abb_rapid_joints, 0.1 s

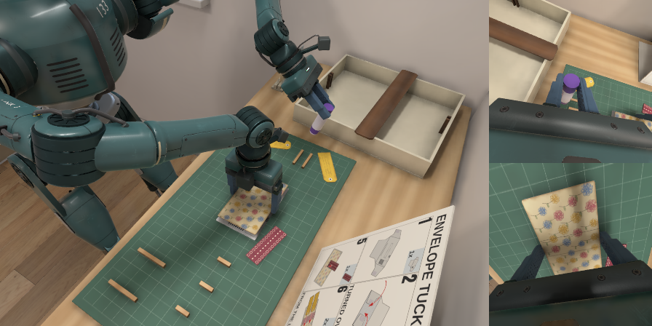R joints 96 2 -112 72 -79 70 -23, 497 35 34, 4 1 -100, 100 2 4, 95. L joints 109 59 -118 117 -133 59 -100, 550 274 144, 72 7 -69, 11 -99 1, 23. Torso joints 336. Base. Camera 727 -378 665, -36 57 -74, 85 53 0
T_ROB_R: MoveAbsJ [95.5,2.0,-111.8,72.1,-79.3,70.3,-23.4], vmax, fine, tool0;
T_ROB_R: g_MoveTo 95.3;
T_ROB_L: MoveAbsJ [109.3,59.3,-117.7,117.1,-133.1,59.3,-99.8], vmax, fine, tool0;
T_ROB_L: g_MoveTo 23.4;
Set_torso [336.1];
Set_base [0.0,0.0,0.0];

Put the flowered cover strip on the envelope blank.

T_ROB_R: MoveAbsJ [95.4,2.1,-111.9,72.0,-79.4,70.2,-23.5], vmax, fine, tool0;
T_ROB_R: g_MoveTo 91.0;
T_ROB_L: g_MoveTo 0.0;
